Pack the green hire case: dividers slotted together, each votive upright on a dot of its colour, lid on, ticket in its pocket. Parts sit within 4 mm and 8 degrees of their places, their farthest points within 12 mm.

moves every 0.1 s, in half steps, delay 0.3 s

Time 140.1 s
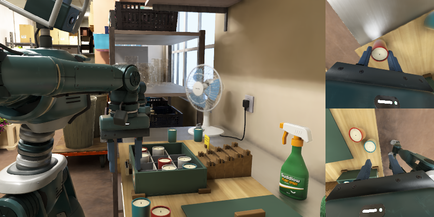C510 R477567406500600499404500473050e433508346 L470588579500600500587500451045e402526610

L548464412500508500500
L552476406500508500500
L553482403498508501500
L552484402498508501500e617444466
L552486402499508498500e612448456
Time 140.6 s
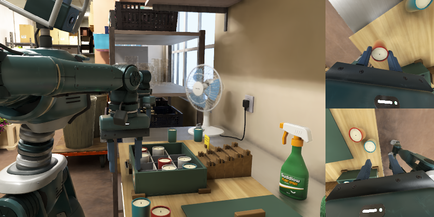C510 R477567406500600499404500473050e433508346 L479574562500600501584500446045e425515610

L553486403499508498500e607452445
L553486403497508499500
L553486403497510499500
L553486403500510500500
L552484402500508500500
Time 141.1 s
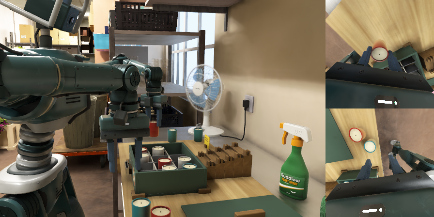C510 R477567406500600499404500473050e433508346 L492570536500600500580501440045e454502596

L552486402499508498500e571480415
L551488404499508498500e563484412
L551498409500508500500e556492411
L546510413500508500500
L537526432499506498500
